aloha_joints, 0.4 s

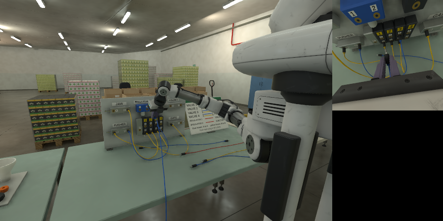R joints 33 93 -71 99 65 -92 60, 849 136 232, 57 2 -82, 4 -100 0, 13. Torso joints 606. Base. Camera -26 490 475, 87 -44 -21, -44 -90 1
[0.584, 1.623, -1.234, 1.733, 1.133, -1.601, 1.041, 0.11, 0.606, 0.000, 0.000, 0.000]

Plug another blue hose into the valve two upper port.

[0.559, 1.514, -1.322, 1.595, 1.010, -1.479, 0.977, 0.00, 0.606, 0.000, 0.000, 0.000]
